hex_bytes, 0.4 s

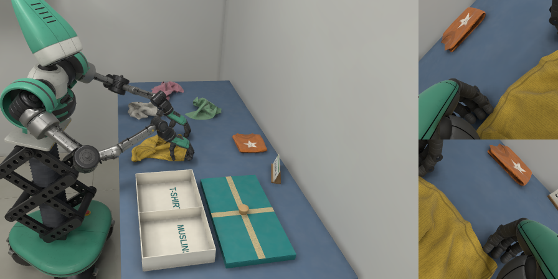R -69 974 1424, 0 100 0, 92 0 39, 48, tips 15 15 125, 21 78 125, 4 78 125, -12 78 122, -28 81 109. L -89 975 1609, -1 100 0, -100 -1 1, 47, tips 15 -16 124, 21 -78 125, 4 -78 126, -13 -78 122, -27 -80 109. Base. Camera 990, 4 52 85, 100 -7 0

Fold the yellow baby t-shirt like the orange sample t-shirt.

8007FD8358008008008367FD8108048008008008008008008008008008008008007F5800832800800800828800800800800800800800800800800800800800800800800800800
